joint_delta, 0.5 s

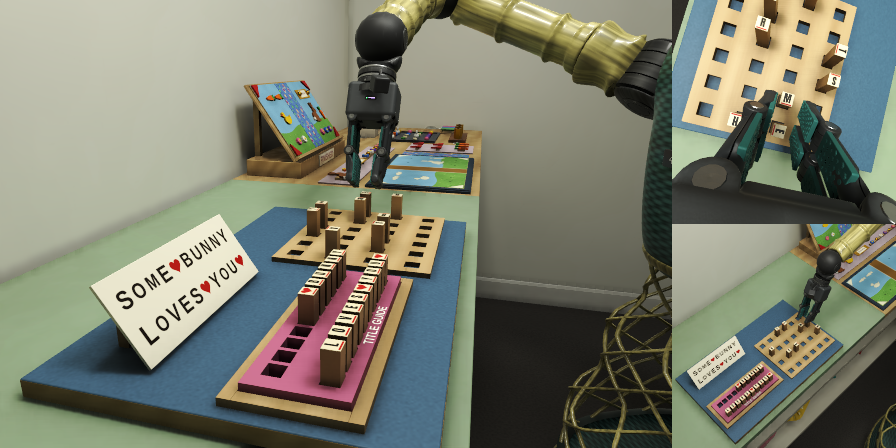R joints 123 46 57 118 -72 -48 -2, 685 -92 867, 18 38 -90, 91 -43 0, 26. Torso joints 462. Camera 866 703 1036, -16 -94 -30, -99 16 1

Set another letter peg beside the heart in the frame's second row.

R491495488501485517506500
